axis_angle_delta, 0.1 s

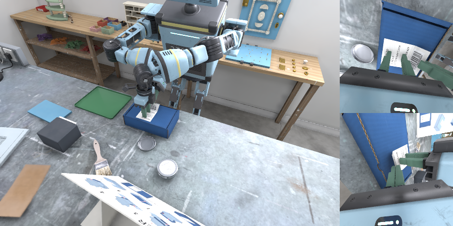R 525 -17 88, 79 1 -62, 62 1 79, 0. L 595 -13 77, 0 0 -100, -100 -4 0, 28. Base. Camera 1161 338 698, -67 -28 -69, -40 92 2

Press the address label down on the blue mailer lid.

right position: 0.0 0.0 0.0; rotation: -0.13 0.93 0.35 0.1; gripper: 0.0
left position: 0.0 0.0 -0.5; rotation: 0.12 0.98 -0.18 0.2; gripper: 2.8
base: 0.0 0.0 0.0
